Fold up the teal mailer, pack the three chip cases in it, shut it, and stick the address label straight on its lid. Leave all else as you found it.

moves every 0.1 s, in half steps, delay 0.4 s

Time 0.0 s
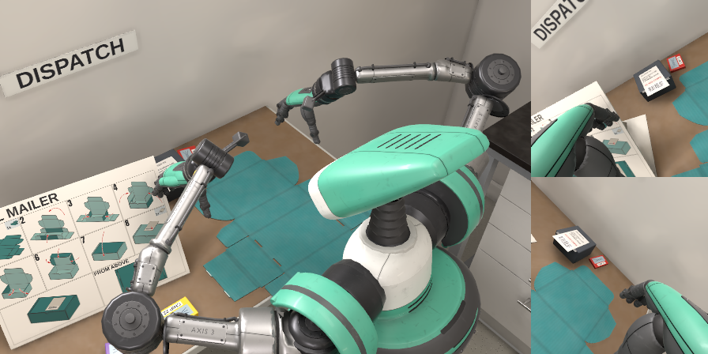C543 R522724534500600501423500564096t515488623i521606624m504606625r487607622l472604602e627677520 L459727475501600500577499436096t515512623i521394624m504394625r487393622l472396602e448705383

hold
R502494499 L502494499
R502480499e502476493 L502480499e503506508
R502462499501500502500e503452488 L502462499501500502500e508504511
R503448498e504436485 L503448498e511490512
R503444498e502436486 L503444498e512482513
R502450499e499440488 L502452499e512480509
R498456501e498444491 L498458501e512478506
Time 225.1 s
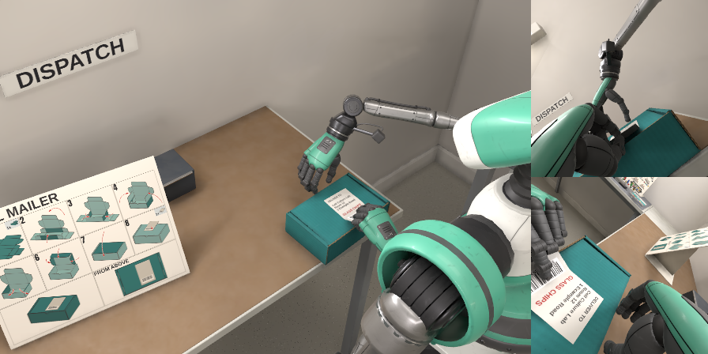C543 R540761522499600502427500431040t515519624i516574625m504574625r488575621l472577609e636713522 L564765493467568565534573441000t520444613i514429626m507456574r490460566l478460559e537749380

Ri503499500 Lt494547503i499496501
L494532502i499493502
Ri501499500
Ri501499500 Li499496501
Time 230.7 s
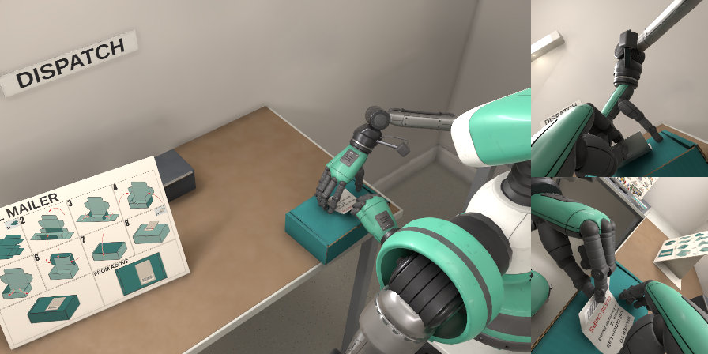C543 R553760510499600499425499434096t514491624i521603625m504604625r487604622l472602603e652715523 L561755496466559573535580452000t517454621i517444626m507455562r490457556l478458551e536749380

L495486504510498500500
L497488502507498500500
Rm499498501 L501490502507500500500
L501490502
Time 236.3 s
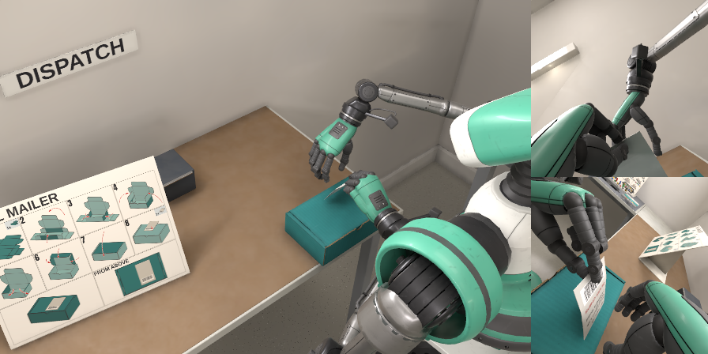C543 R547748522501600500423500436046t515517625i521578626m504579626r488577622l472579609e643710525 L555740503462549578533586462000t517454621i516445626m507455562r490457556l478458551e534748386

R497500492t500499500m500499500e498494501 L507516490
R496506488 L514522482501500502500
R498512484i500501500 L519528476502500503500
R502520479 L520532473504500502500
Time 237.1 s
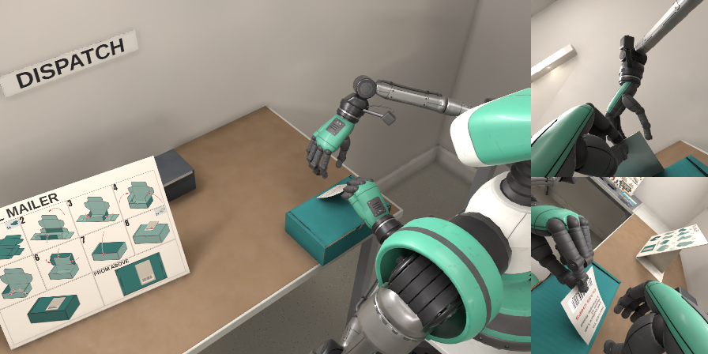C543 R545747522501600500422500437040t515520624i521574625m504575625r488575622l472577609e642708525 L555746502459548578530587462000t517454621i516445626m507455562r490457556l478458551e535748385

R505522484 L507524492
R506514491 L504516495
hold
L500500500500500500500
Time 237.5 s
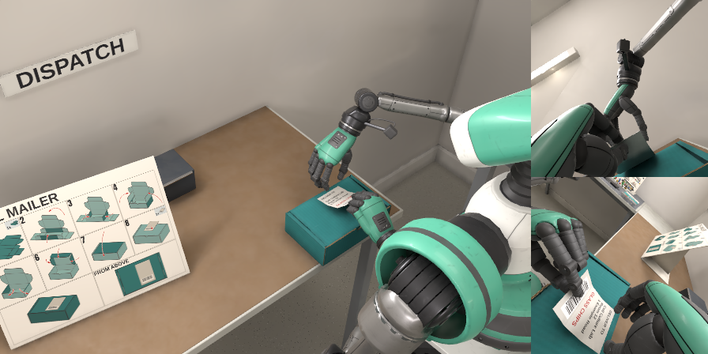C543 R546753517501600500422500437040t515519624i521574625m504575625r488575622l472577609e644712524 L558753498458546579529589464000t517454621i516445626m507455562r490457556l478458551e535749383

R498498501
hold
hold
hold
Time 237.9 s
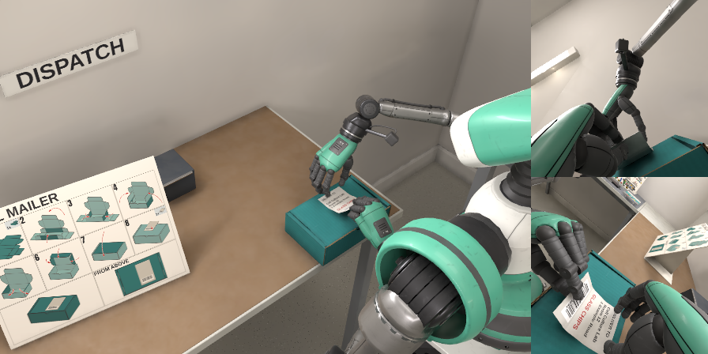C543 R547756515501600500422500437040t515519624i521574625m504575625r488575622l472577609e645713523 L559756497458545579529589464000t517454621i516445626m507455562r490457556l478458551e536749382

hold
hold
R502516496
R504530495500502500500
R505530496
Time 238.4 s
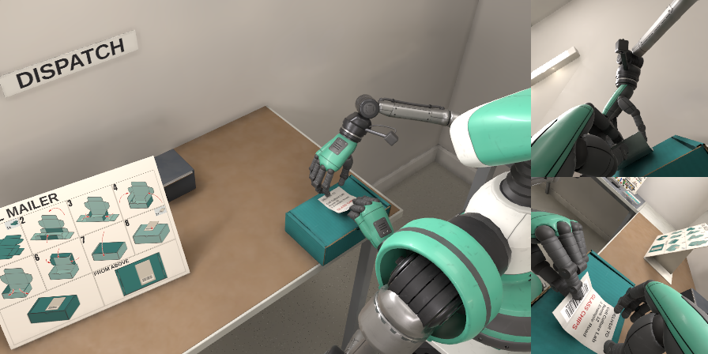C543 R547756515501600500422500437040t515519624i521574625m504575625r488575622l472577609e645713523 L559756497458545579529589464000t517454621i516445626m507455562r490457556l478458551e536749382

R502522499
R502514499
Rt500501500
hold
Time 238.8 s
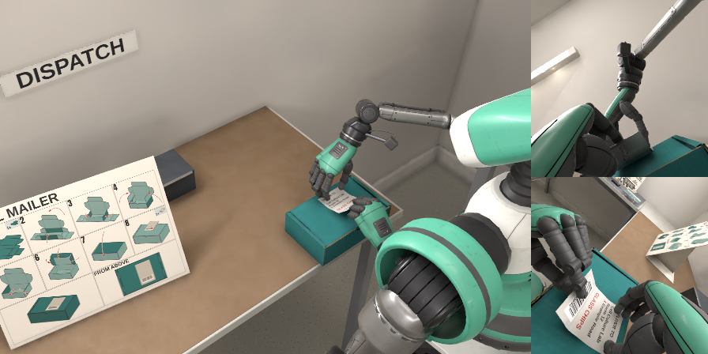C543 R547760515501600499422500438040t515519624i521574625m504575625r488575622l472577609e646714523 L559756497458545579529589464000t518454621i516445626m507455562r490457556l478458551e536749382

hold
Ri500501500 L500498500
hold
R501514502 Lt500499500i500497500l501500500
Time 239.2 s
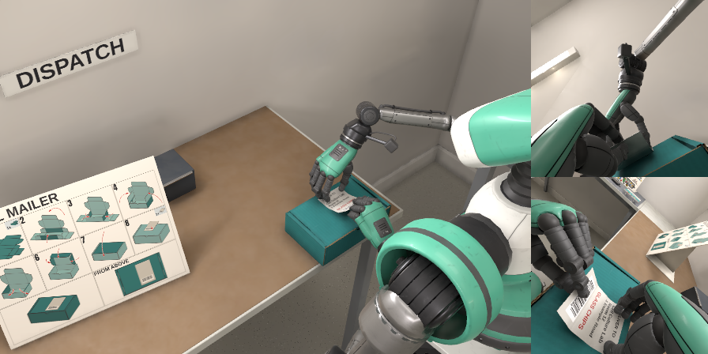C543 R547760515500600500422500438040t515519624i521573625m504574625r488575622l472577609e646715523 L559756497458545579529589464000t518454621i516445626m507455562r490457556l478458551e536749382

Rt500502500 Lt500499500
Lt500501500
Lt500501500i499497500
Li499497500
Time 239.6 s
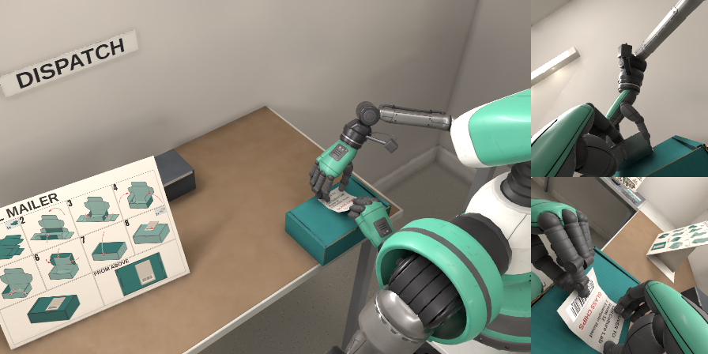C543 R547760515500600500422500438040t515519624i521574625m504574625r488575622l472577609e646715523 L559756497458545579529589464000t517454621i516445626m507455562r490457556l478458551e536749382

Ri500501501
Rt500503500 Lt500499500i500497500
Li499497500
Ri500502500 Li499496500
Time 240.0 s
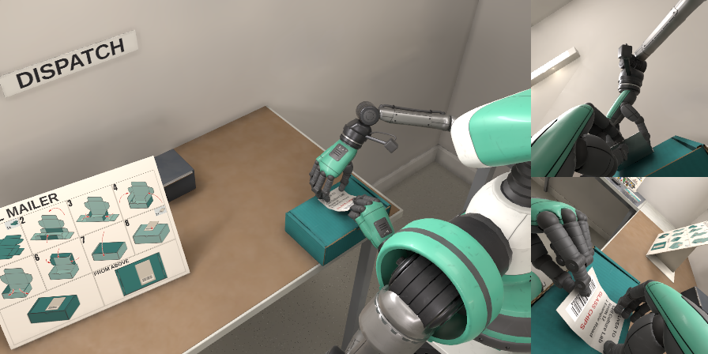C543 R547760515500600500422500438040t515519624i521574625m504574625r488575622l472577609e646715523 L559756497458545579529589464000t517455621i516441626m507455563r490457556l478458551e536749382

Rm499500501 Li499496501
Li499495501
Li499495500
Rt501503500
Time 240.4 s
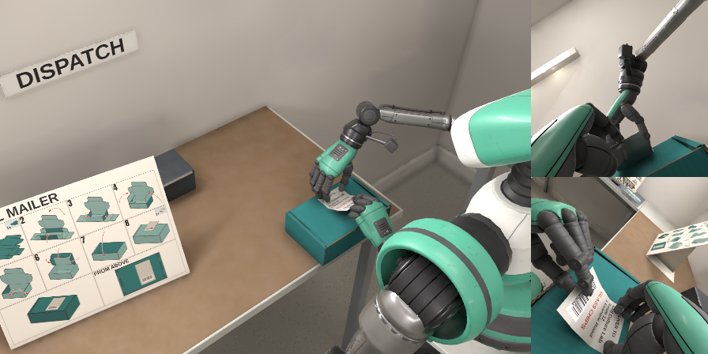C543 R547760515500600500422500438040t515519624i521573626m504574625r488575622l472577609e646715523 L559756497458545579529589464000t517454621i515437626m507455563r490457556l478458551e536749382

Rm500500501 Li500497500
Li499495500
Rt501504500i500499500 Li499495500
L498502504
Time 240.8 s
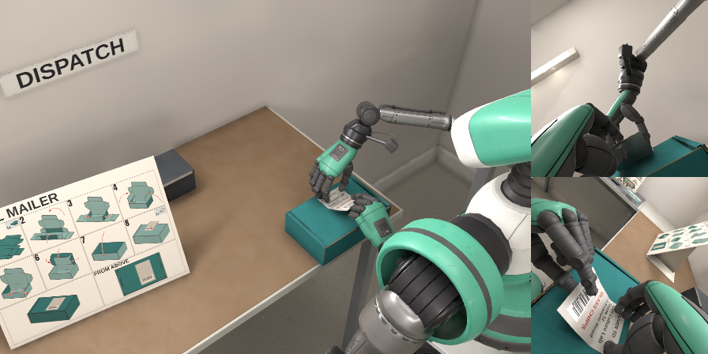C543 R547760515500600500422500438041t515519624i521575626m504574625r488575622l472577609e646715523 L559756497458545579529589464000t517454621i514431626m507455563r490457556l478458551e536749382

hold
hold
L498500501
hold
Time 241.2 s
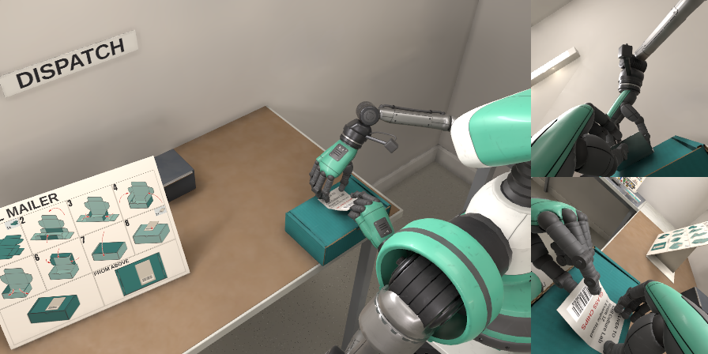C543 R547760515500600500422500438041t515519625i521575626m504574625r488575622l472577609e646715523 L559756497458545579529589464000t517454621i514426626m507455563r490457556l478458551e536749382

L502500499
L504502495
Rt501505499m500501501 L507504490
L511502485
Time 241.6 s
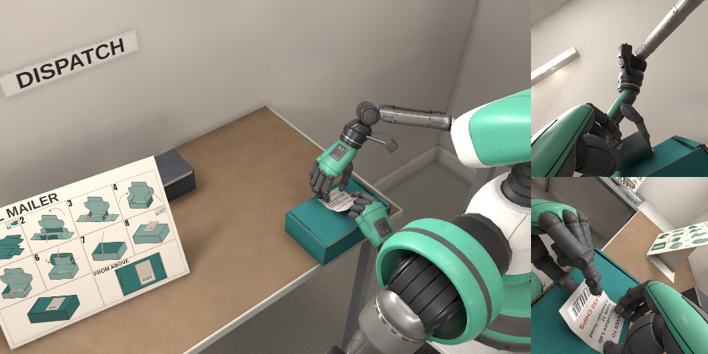C543 R547760515500600500422500438040t515519625i521574626m504574625r488575622l472577609e646715523 L559756497458545579529589464000t517454621i514425626m507455563r490457556l478458551e536749382

L512500486
hold
Rt499501500 L505498496
R503512500500500497500t499499501 Lt501498499
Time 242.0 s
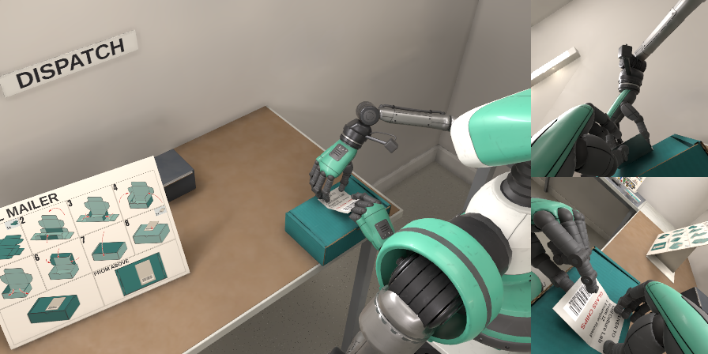C543 R547760515500600500422500438040t515519625i521574626m504574625r488575622l472577609e646715523 L560756496458545579529589464001t517456622i514425626m507455563r490457556l478458551e536749382

Rt499498501m499503502
Rt498497501 L500498503
Rm499504502 L494496509
Rt498495501 L489496515
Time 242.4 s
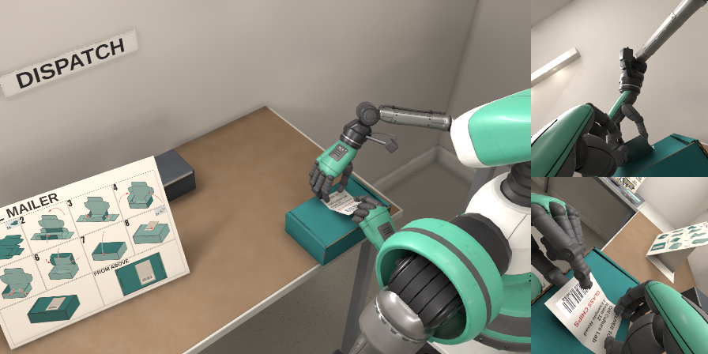C543 R547760515499600499422499438034t516524624i521574625m504572625r488575622l472577609e646715522 L561756495458545579529589464001t516456622i514425626m507455563r490457556l478458551e537749380

Rt499495500m500505502 L487498517
Rt499494500 L489500513
Rt499493500 L493500508
Rm500506502
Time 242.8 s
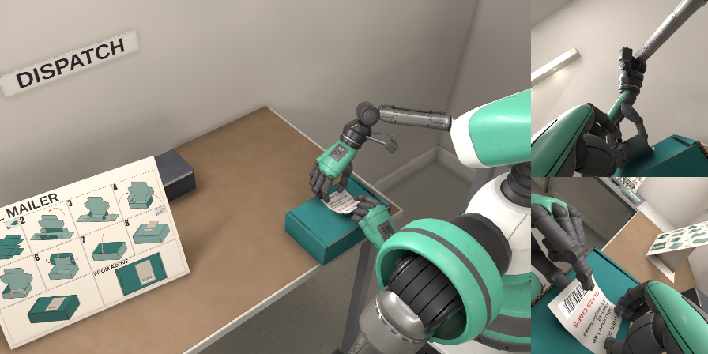C543 R547760514500600500422500438034t515524624i521574626m503572625r488575622l472577609e646715523 L560756495458545579529589464000t517455621i514425626m507455563r490457556l478458551e537749381

Rt499495501
Rm500507502
R501512504500498497500
R498514507500496497500t499497500
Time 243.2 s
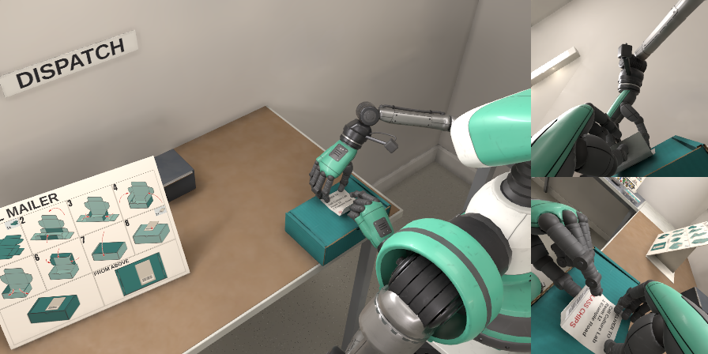C543 R547760514500600500422500438038t515520624i521574626m504572625r488575622l472577609e646715522 L559756498458545579529589464000t517454621i514425626m507455563r490457556l478458551e536749382

R493514508499494498500m500507502
R492512509499494498500
R493512508
hold
Rt498500500
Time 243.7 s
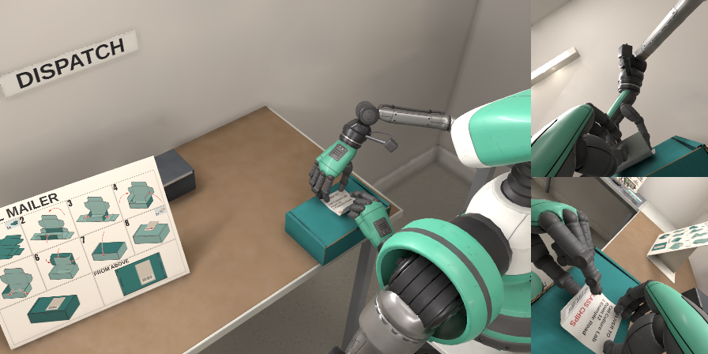C543 R547760515500600500422500437040t515519625i521574626m504573625r488575622l472577609e645715523 L559756497458545579529589464000t517454621i514425626m507455563r490457556l478458551e536749382

Rt498501500m499506502
Rt499504500i500498500m499501501
Rt500509499i500496499m499498500 L498498501t497526503i501505499m499502512r500503510l501502508
Rt500513498i500494499m500497499 L498496504t497533503i501503499
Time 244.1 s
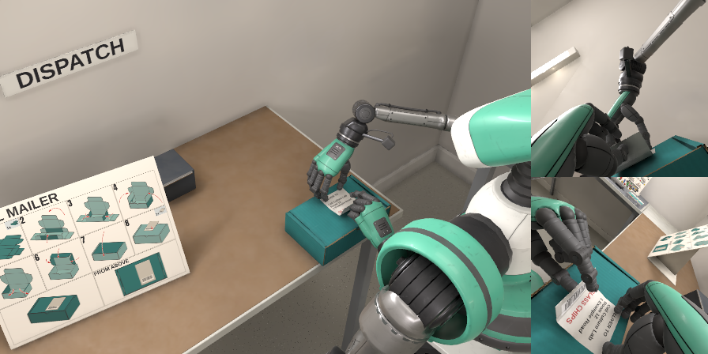C543 R546760516500600499424500435043t516517624i521574626m505575625r488575622l472577609e643715522 L559756497458545579529589464000t517454621i514425626m507455563r490457556l478458551e536749382

Rt500512498i500496499m500496499 L496494505t497534501
R500512503t499498500i500504500m500499500 L495496504t498528500m500500502r500499503l500500503
Rt499493501i500506501 L494498505t498522500m500499501r500500501
Rt499491502i500507501m500501501 L493498508
Rt499491502i500505501 L493496510t498508501
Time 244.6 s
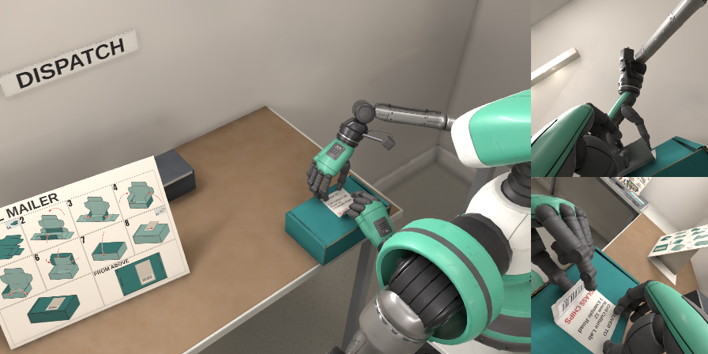C543 R546760516500600499424500435036t516521624i521570625m504575625r488575622l472577609e643715522 L559755498458545579529589464010t516467623i514428626m506457571r490460563l479460557e536749382

Rt499491502i500505501 L493496510t498502501
Rt499491501m499501501 L493498508t498497502
Rt499490501 Lt498495501
Ri500501500m499501501 Lt498494501
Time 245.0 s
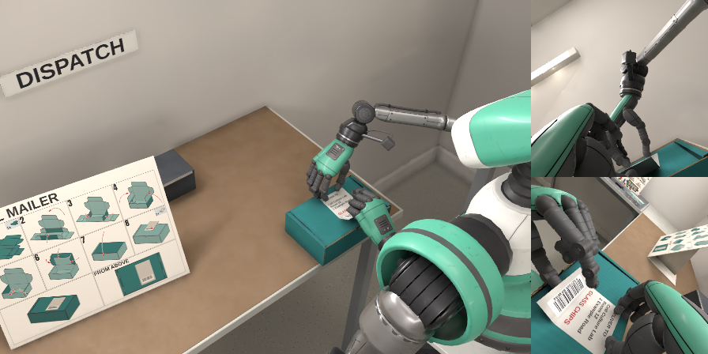C543 R546760516500600499424500435034t515524623i521572625m504573625r488575622l472577609e643715522 L559753497459546579529589464034t515491623i515428625m506457574r490460566l479460559e536749382

Lt498494500
Rt499492500 Lt498494500
Ri500499500m500502501 Lt498494500
Rt499494500i500498500 Lt499494500
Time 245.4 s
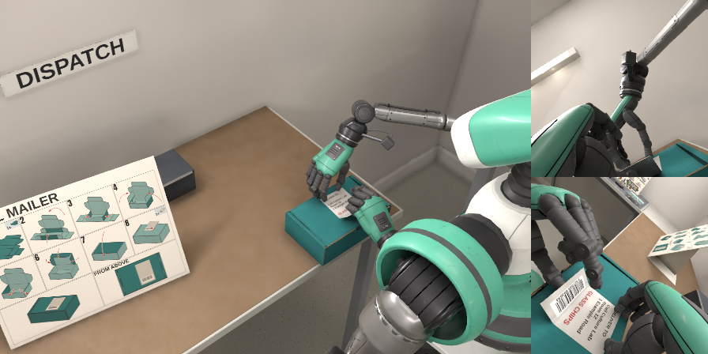C543 R545760516501600499424500435039t515521624i521575626m504574625r488575622l472577609e643715522 L558752498459546579529589464031t515489624i515428625m506457574r490460566l479460559e536749382

Lt501497500
Rt499498501i500498500 L500500503
Rt499499501
Rt499500501i500498500 Lt501500500
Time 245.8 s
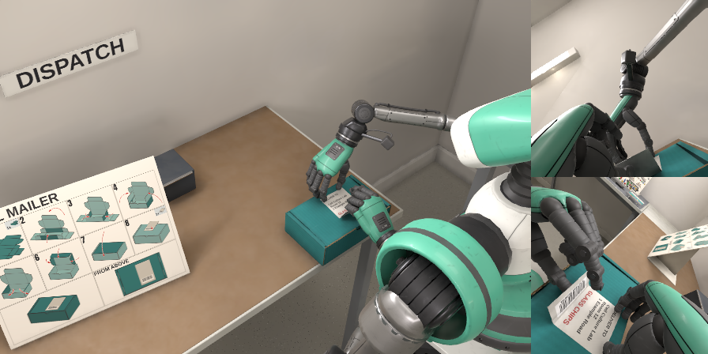C543 R545760516501600499424500435043t515517624i521576626m504573625r488575622l472577609e643715522 L558752499458545579529589464025t513482625i515428625m506457574r490460566l479460559e536749383

Rt499500500m500502501 L500500500
Rt499501500 L503500498
L504502495
Rt499502500i500501500 L505502494
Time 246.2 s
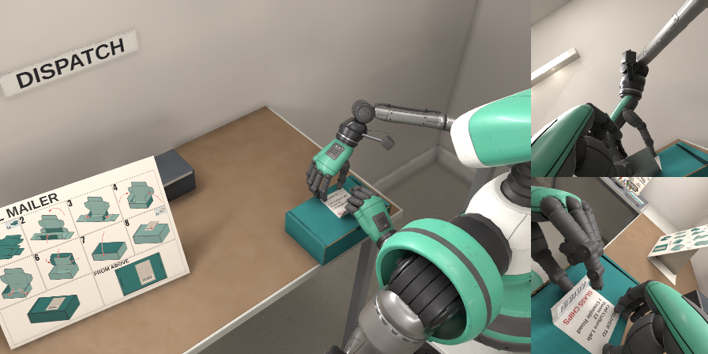C543 R545760516500600499424500435043t515516625i521574626m504574625r488575622l472577609e643715522 L558752499458545579529589464022t514479625i515428625m506457574r490460566l479460559e536749383

L504502495
Rt500503499m500502500 Le495498504
Rt500504499
hold
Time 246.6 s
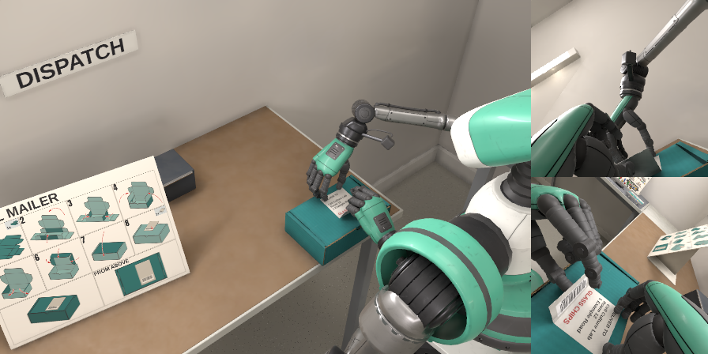C543 R545760516501600500424500435043t515516625i521573626m504574625r488575622l472577609e643715522 L558752498458545579529589464022t515479625i515428625m506457574r490460566l479460559e536749382

Rt500505500m500501501
Ri500499500 L500500497
Rt500504500 L507500490
Rt500505499 L516500481
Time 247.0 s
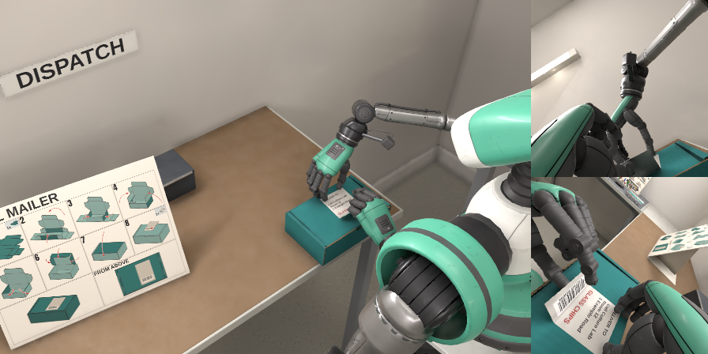C543 R546760516501600500424500435043t515517625i521575626m504575625r488575622l472577609e643715522 L559753497458545579529589464022t515479625i515428625m506457574r490460566l479460559e535749382

Rm500500501 L521500475
L525502467
Rm500500501 L526506458
L522514459494502499500
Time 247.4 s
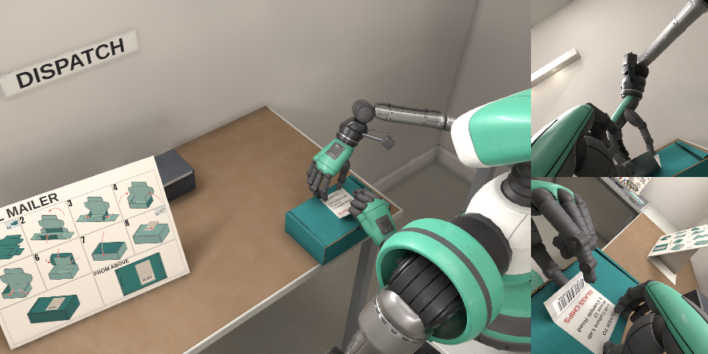C543 R546760516501600500424500435042t515518625i521574626m504575625r488575622l472577609e643715522 L560753496458545579529589464022t515479625i515428625m506457574r490460566l479460559e536749381

Ri499500500 L514520465485506496500
L505526474476510495500
Rt499500501 L502532476472512493500e477482472
L499538478472512493500
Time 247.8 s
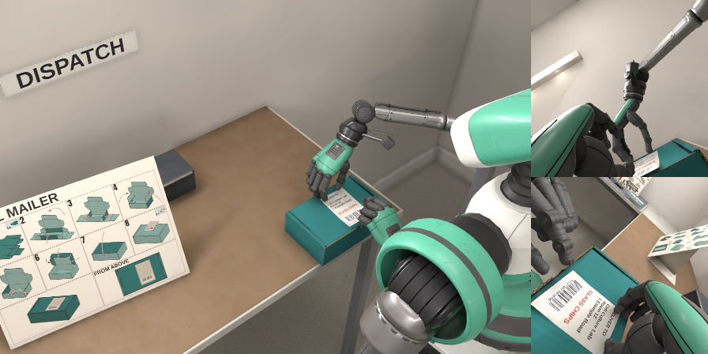C543 R545760516500600499424499435037t515521624i521573625m504574625r488575622l472577609e643715522 L565753489458545579529589464022t515479625i515428625m506457574r490460566l479460559e538749377

Ri500501500 L497542482474512495500
Rt499499500 L494548492479508495500
L491550502486506498500
Rt499498500 L487546512492504499500
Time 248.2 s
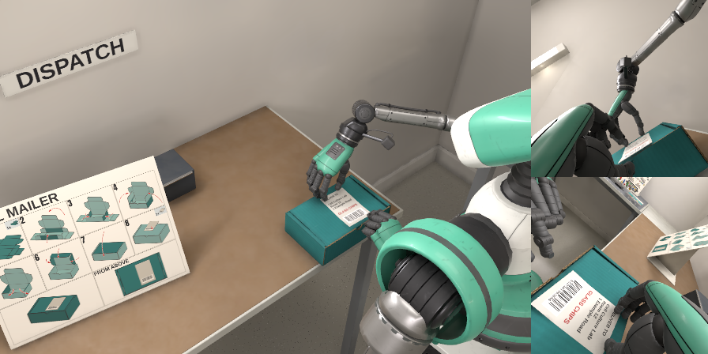C543 R545760516500600499424499435037t515521624i521573625m504574625r488575622l472577609e643715522 L568759482465558573529581449022t515479625i515428625m506457574r490460566l479460559e535747370

L483530520
Rt499498500 L487514519
Rt499497500 L493506510
Rm499501501
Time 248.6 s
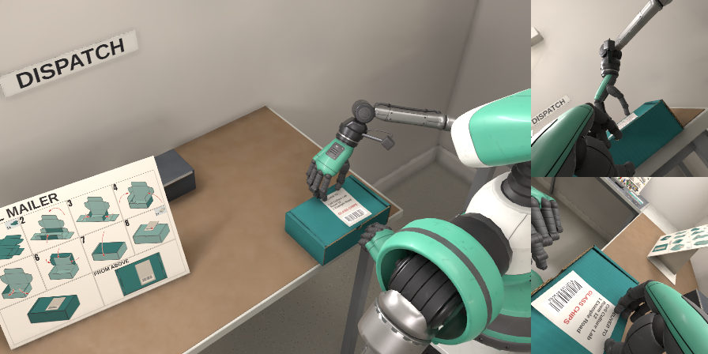C543 R545760516500600500424500435038t515521624i520574625m504574625r488575622l472577609e643715522 L567769479472570566528572436022t515479625i515428625m506457574r490460566l479460559e532744367

Ri501500500
Rt500497501
R502512503t500497501
R499508506m500502501 L495500506
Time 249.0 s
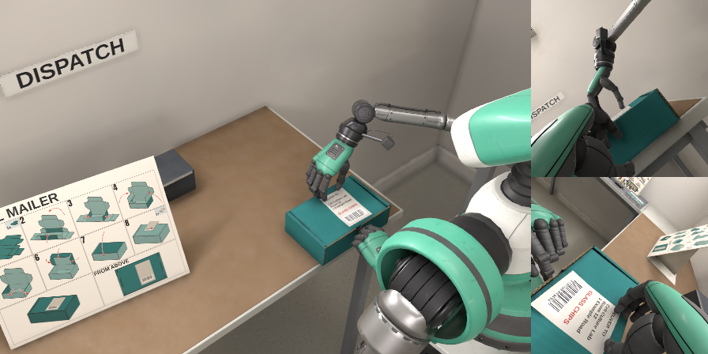C543 R545760516500600499424500435038t515521624i520574625m504574625r488575622l472577609e643715522 L565773482472571565527571435022t515479625i515428625m506457574r490460566l479460559e532745369

R497506510t500496501 L491500512
R492506513 L487500517
R489506515 L487502519
R489506518m500503500 L487500519
R487506519 L486500518i500497501
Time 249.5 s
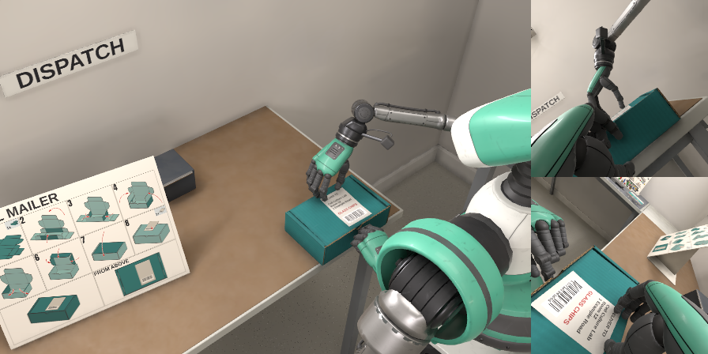C543 R545760516501600499424500435038t515520624i521574625m504573625r488575622l472577609e643715522 L564773482472571565527571435021t515479625i515429625m506457574r490460566l479460559e531745369

R486506518t499498500 L486500518
R487506517 L486500518
R489504518t499499499 L486500518
R487504517t499500499m500500501 L486500518i499496501
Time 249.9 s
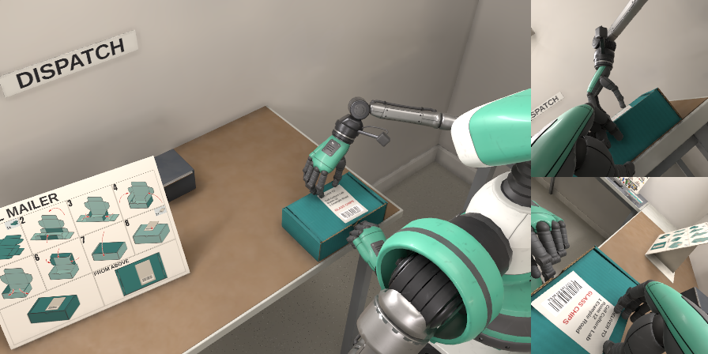C543 R543760519501600499424500435040t515519625i521574625m504574625r488575622l472577609e640714522 L562773486472571565527571435020t515479625i515430625m506457574r490460566l479460559e531745371

R489504513 L491500514
R494504509t500501500 L494500509i499496500
Rt500502500
Rm501500500
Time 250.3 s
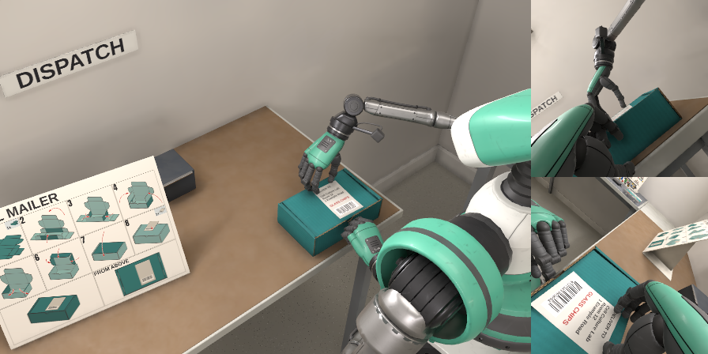C543 R540760523501600499424500435042t515517625i521574625m504576625r488575622l472577609e637714522 L559773489472571565527571435021t515479625i515429625m506456574r490460566l479460559e530745373

hold
hold
R510506500502506499500
R520506500502512499500t500501500 Li500496500
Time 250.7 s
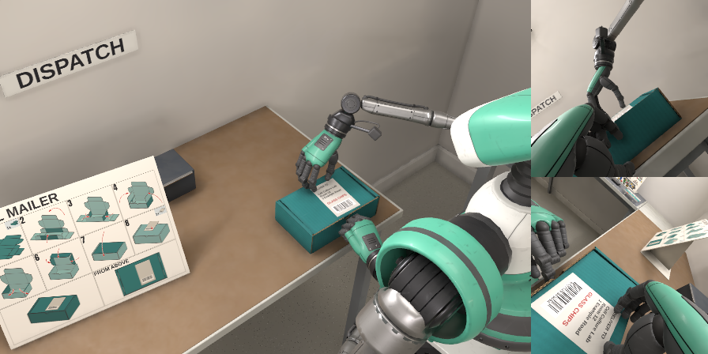C543 R539760524501600499424500435041t515519624i521574625m504575625r488575622l472577609e635713522 L558773491472571565527571435021t515479625i515428625m506456574r490460566l479460559e530745374

R520510497500510500500
R517512493499504498500m500496500e520500503
R515514487m501495500
R517514483m502494500 Li499495501
R519514479t502499501m502493500
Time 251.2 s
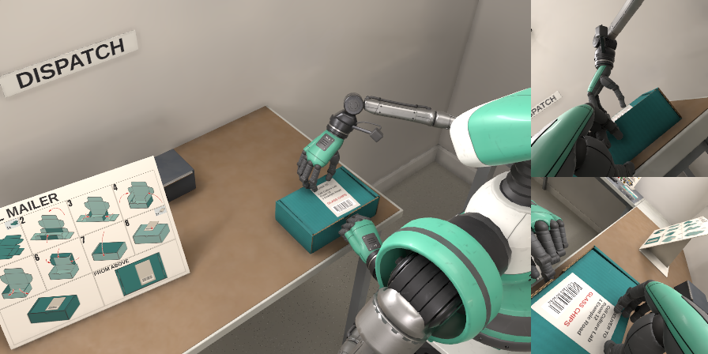C543 R540760524500600500421500438041t515519624i521574625m504578625r488575622l472577609e638714522 L558773491473571565527571435021t515479625i515429625m506456574r490460566l479460559e530745374

R521514475m503492500
R522514472 Li498491502
R523514471m505492499
R523516471t501500500m505491498 Li497484503
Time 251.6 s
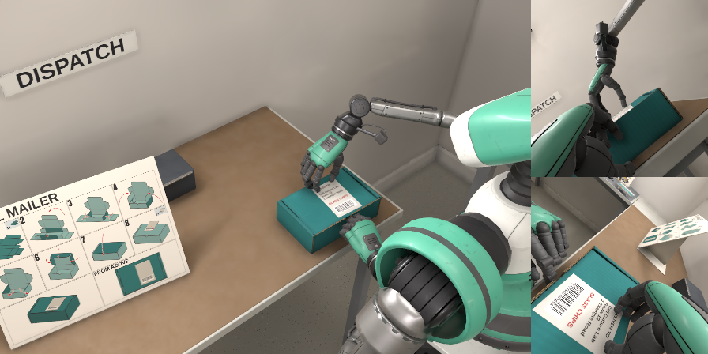C543 R542760523499600501419499441041t514520624i521574625m501578626r488575622l472577609e641713523 L558773491473571565527571435020t515479625i516430624m506456574r490460566l479460559e530745374

R522516469 Li496478503
R522516466m506491498 Li496473504
R523516463m507490498 Li496468504
R524516462m507489497 Li495464504
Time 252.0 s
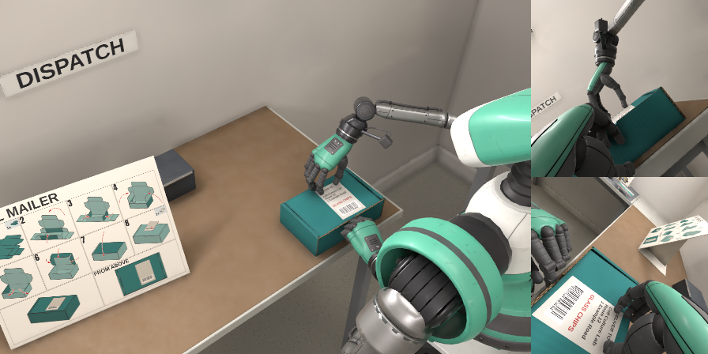C543 R544760521498600501419499442041t515519625i521574625m500577626r487574622l472577609e645714523 L559773490473571566527571435015t515479625i517440623m506456574r490460566l479460559e530745373

R526516461m508488497 Li495459503
R528518457m508487497 Li495455503
R530520453t500500499m509486496 Li495451502
R531522450m510483496 Li495449501
